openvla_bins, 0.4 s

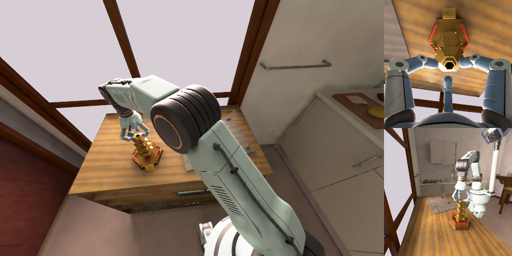R -269 34 642, 0 64 77, -98 -14 12, 42, tips 0 -29 132, 27 14 132, -23 13 132. Base. Head -6 50. Camera 715, 0 -64 -77

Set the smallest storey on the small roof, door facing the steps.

173 117 129 128 124 123 69 128 128 128 126 127 128 129 127 128 128 128 128 128 128
